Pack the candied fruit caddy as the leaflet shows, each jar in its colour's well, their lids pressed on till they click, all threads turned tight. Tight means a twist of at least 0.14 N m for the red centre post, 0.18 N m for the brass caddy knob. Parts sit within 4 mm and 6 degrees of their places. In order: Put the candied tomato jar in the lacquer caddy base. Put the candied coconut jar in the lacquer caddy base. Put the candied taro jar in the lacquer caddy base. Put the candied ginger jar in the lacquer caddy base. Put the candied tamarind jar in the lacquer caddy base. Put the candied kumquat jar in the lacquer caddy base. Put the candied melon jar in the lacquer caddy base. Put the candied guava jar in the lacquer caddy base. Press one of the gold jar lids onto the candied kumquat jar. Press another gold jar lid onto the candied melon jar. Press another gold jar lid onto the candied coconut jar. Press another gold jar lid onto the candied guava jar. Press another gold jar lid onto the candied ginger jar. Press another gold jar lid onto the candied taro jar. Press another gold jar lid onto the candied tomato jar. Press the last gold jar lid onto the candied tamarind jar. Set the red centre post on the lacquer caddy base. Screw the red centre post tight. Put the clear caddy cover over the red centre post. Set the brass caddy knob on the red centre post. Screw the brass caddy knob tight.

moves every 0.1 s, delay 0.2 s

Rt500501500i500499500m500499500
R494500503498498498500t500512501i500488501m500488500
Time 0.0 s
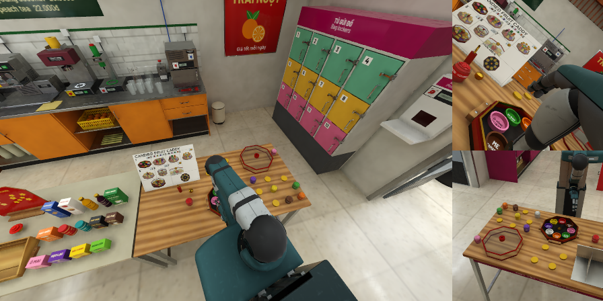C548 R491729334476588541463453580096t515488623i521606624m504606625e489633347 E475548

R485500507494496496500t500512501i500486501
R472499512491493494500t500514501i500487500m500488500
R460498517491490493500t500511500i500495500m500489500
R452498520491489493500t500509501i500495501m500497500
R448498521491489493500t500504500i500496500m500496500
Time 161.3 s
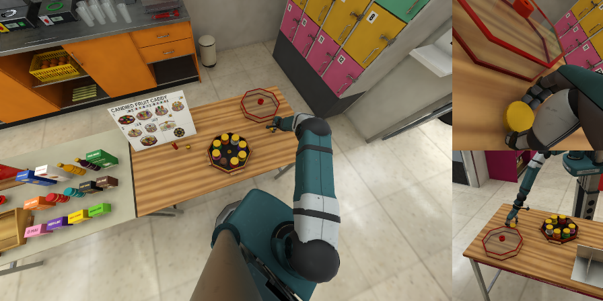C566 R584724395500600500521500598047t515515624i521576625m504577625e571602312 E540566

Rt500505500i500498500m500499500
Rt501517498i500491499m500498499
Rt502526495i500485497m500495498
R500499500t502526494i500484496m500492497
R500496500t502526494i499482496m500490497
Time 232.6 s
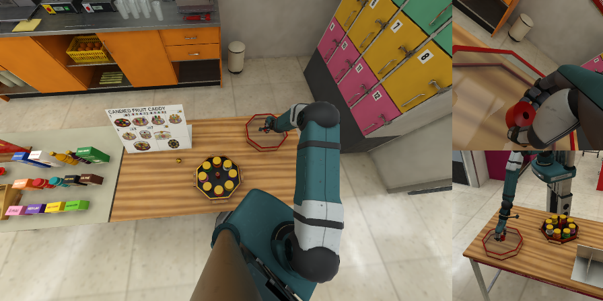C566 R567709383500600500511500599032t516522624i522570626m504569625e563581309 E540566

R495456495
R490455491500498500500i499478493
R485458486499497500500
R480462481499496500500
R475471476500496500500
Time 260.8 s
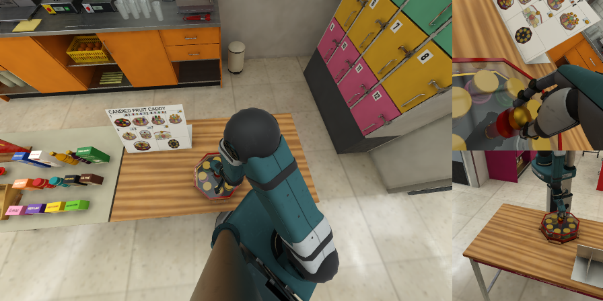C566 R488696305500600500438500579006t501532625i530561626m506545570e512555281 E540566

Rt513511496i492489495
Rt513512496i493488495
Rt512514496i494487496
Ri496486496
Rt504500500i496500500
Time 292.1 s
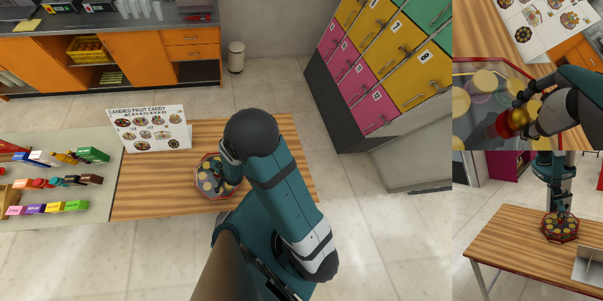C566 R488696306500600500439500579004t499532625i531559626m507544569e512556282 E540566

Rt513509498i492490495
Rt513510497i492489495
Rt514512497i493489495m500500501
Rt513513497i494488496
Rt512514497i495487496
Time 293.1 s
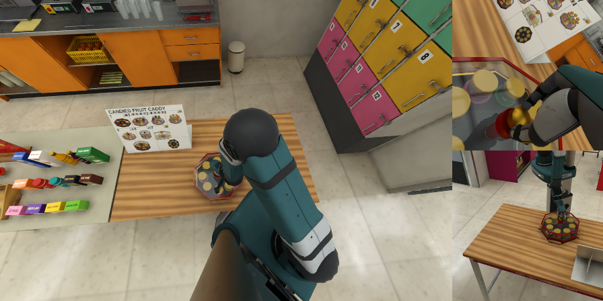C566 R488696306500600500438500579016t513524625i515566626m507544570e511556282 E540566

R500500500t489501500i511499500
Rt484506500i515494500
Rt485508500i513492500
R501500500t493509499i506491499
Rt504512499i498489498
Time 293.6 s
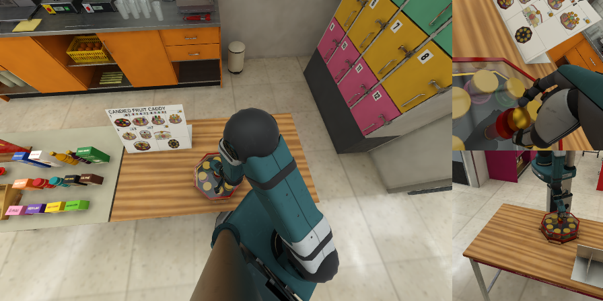C566 R488696306500600500438500579019t504522625i526568626m507544570e512556282 E540566

Rt510514499i492486496
Rt513509500
hold
Rt512508500i493490497
Rt512508499i492490496
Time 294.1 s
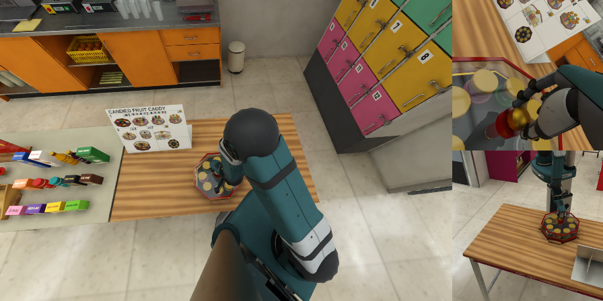C566 R488696306500600500439500579004t499532625i530559626m507544570e512556282 E540566

Rt513509498i492489496
Rt514510497i492489495
R500500500t514512496i493488495
Rt514513496i494487495
R501500500i496487496
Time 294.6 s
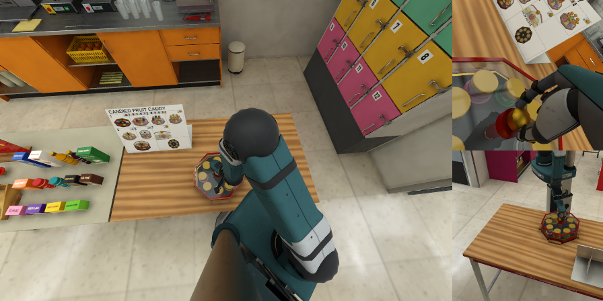C566 R488696306500600500438500579011t504527625i524563626m507544570e512556282 E540566

Rt507500500i496501500
Rt506498500i498503500
Rt504496500i499505500
Rt499497500i502503500
Rt492499500i508501500
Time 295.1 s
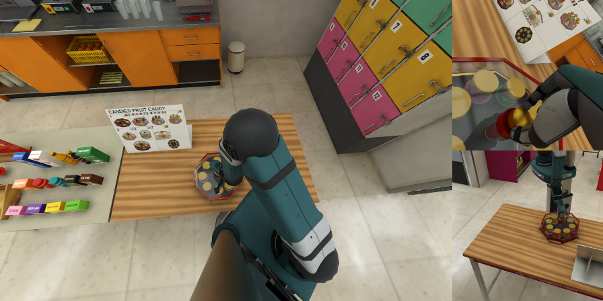C566 R488697306500600500438500579017t513523625i515567626m507544570e511556282 E540566

Rt486504500i514496500
Rt484508500i515493500
Rt490509500i510492500
Rt500511500i501490499
Rt508513500i494487497
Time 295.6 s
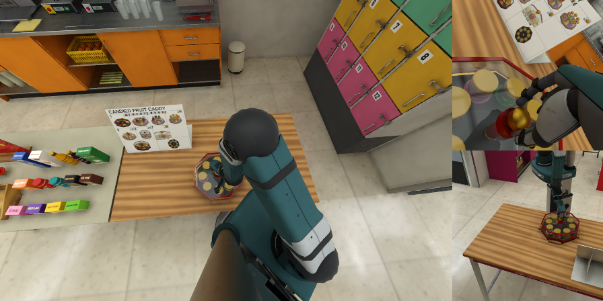C566 R488697306500600500439500579016t501523625i529566626m507544570e512556282 E540566

Rt511514499i491486496
Rt512508500i493489497
Rt512508499i493490496
Rt513508499
Rt514509498i493490495
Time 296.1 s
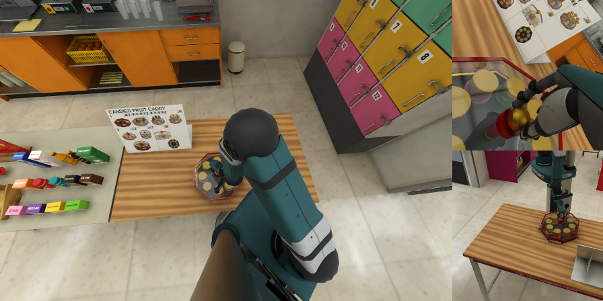C566 R488696306500600500439500579005t499531625i530559626m507544570e512556282 E540566

Rt515509498i492490495
Rt516510497i492490495
Rt516512497i493489496
Rt515513497i494487496
Rt514514497
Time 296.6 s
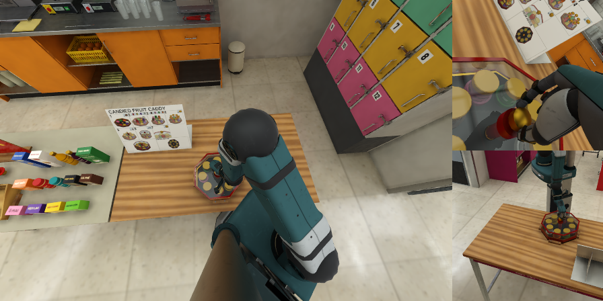C566 R488697306500600500438500579011t503527624i523563626m507544570e511556282 E540566

Rt508498500i497502500
Rt506495500i499505500
Rt503496500i500505500
Rt496498500i505502500
Rt488502500i512498500
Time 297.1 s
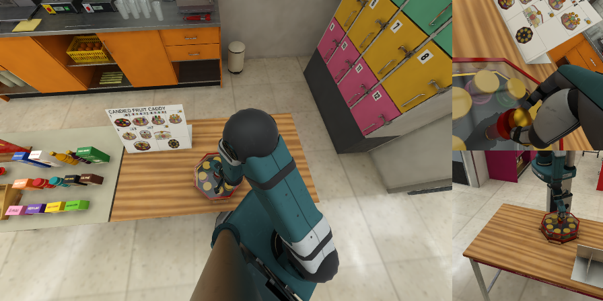C566 R488697306500600500438500579018t514522625i515567626m507544570e511556282 E540566

Rt484506500i516494500
Rt486508500i512492500
Rt495510500i504491499
Rt505513500i496488498
Rt511515499i492486496
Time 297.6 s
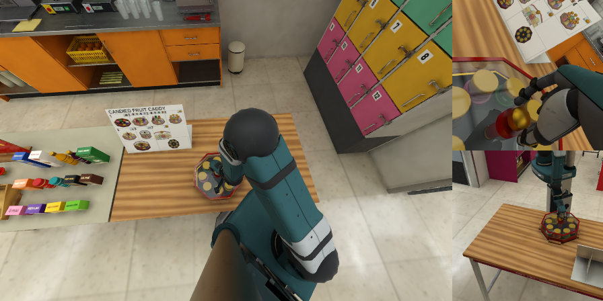C566 R488696306500600500439500579014t498524625i532564626m507544570e512556282 E540566

Rt513509500
Ri493490496
Rt513508499i493490496
Rt513508498i492490495
Rt515509498i492490496
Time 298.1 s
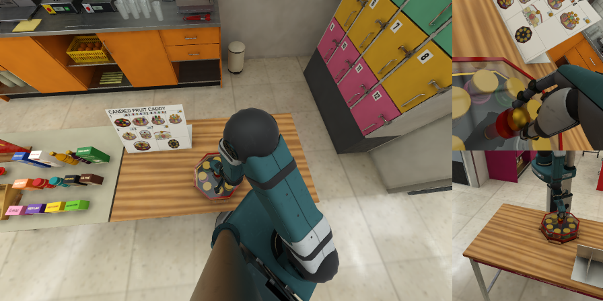C566 R488696306500600500438500579005t500531625i530559626m507544570e511556282 E540566

Rt516509498i492490496
Rt517510498i493489496
Rt517512498i494488496
Rt517513497
Rt512497501i496502500
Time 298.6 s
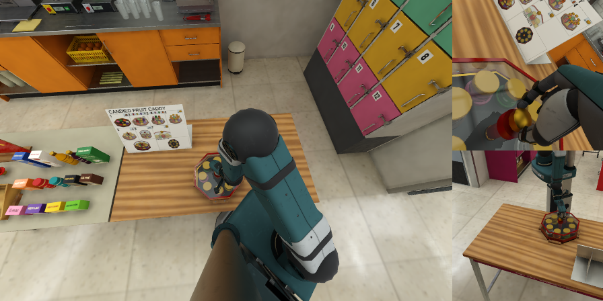C566 R488697306500600500438500579011t502527624i521563626m507544570e511556282 E540566

Rt512495501i498504500
Rt509494501i498505500
Rt500497500i503503500
Rt490500500i509500500
Rt485505500i515496500
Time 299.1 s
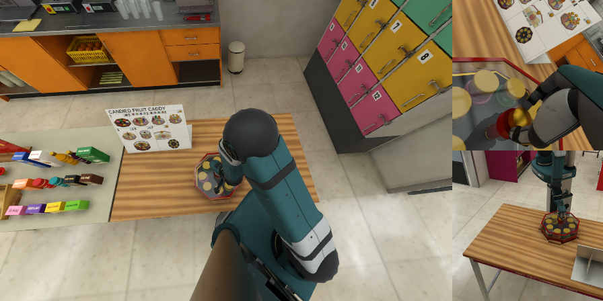C566 R488697306500600500438500579019t514521625i515568626m507544570e511556282 E540566

Rt485508499i515492499
Rt492509500i508492499
Rt501511500i499490498
Rt509514500i493487497
Rt511514498i492486496
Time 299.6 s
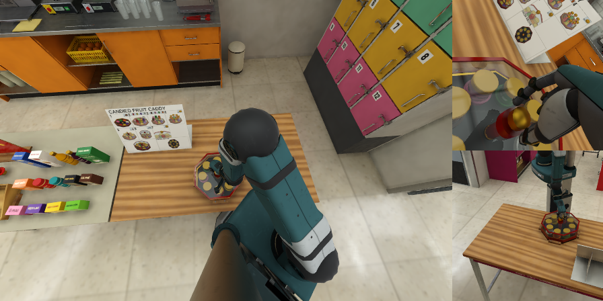C566 R488696306500600500439500579011t497527625i533562626m507544570e512556282 E540566

Rt512508500i493489497
Rt513508499i493490496
Rt513508499i492490496
Rt514509498i492490495
Rt515510498i492490496
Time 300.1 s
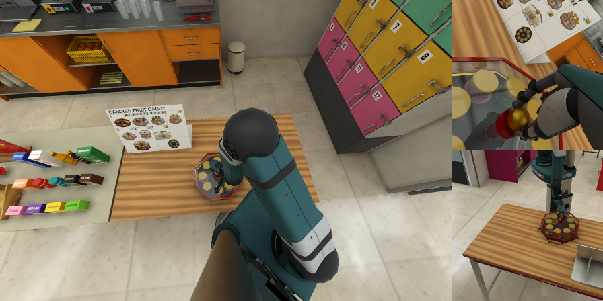C566 R488696306500600500438500579006t500530625i529559626m507544570e511556282 E540566

Rt517510498i493490496
Rt517512497i493489496
Rt517513497
Ri497487496
Rt511510498i499491497
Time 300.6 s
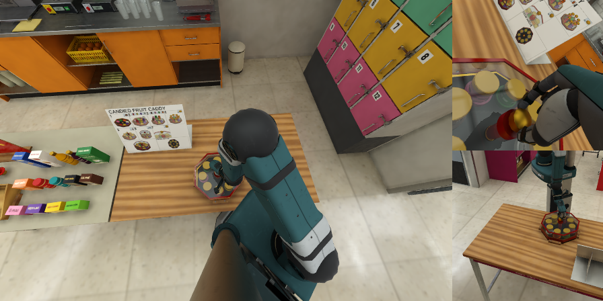C566 R487696305500600500438500579012t503526624i520563626m507544570e511556282 E540566

Rt511500500i499500499
Rt511494501i499506500
Ri499505500
hold
hold
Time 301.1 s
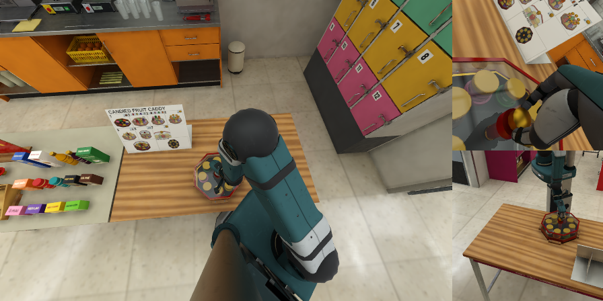C566 R488697305500600500438500579018t512522624i516567626m507544570e511556282 E540566

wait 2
Rt500501500i500501500m500500502
Rt500502500i500502500m499500502
Rm499500502
R500496500t500492500i500510500m500500502
R500489500501500500500t500483500i500518500m500500502
R501478500m500500502
R501466500i500508499
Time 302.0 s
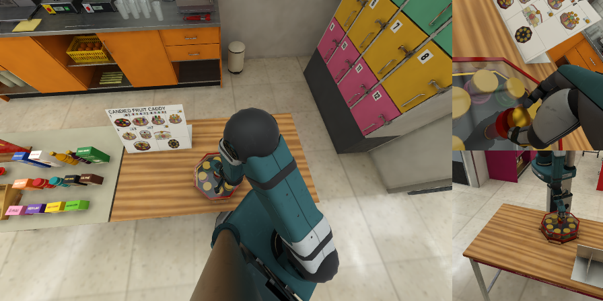C566 R488696306500600500439500579024t515520625i515574626m506544572e512555281 E540566

R502458500
R505455501500501500500
R512459504500503500500
R521469508499506500500
R525483510499508500500
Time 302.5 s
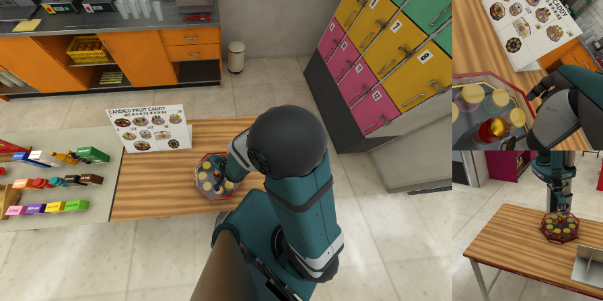C566 R489678306500600501439499579047t515504625i515589625m506544574e522540270 E540566

R522496509500507500500
R515504506500504500500
hold
R503501502
hold
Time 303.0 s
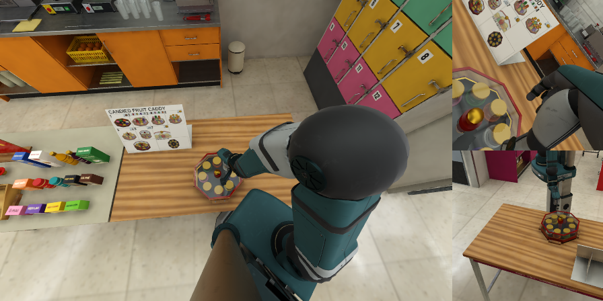C566 R499670310499600500448499585047t515504625i515589625m506544574e531534265 E540566

R501500500500500500500
hold
hold
hold
hold
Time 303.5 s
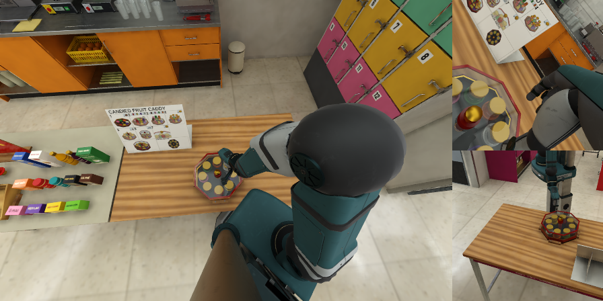C566 R499671310500600500448499586047t515504625i515589625m506544574e531534265 E540566

hold
hold
hold
hold
hold
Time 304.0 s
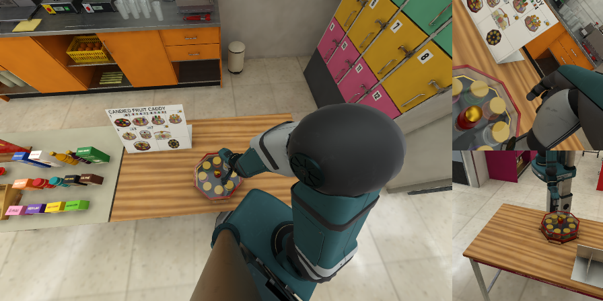C566 R499671310500600501448499586047t515504625i515589625m506544574e531534265 E540566

done
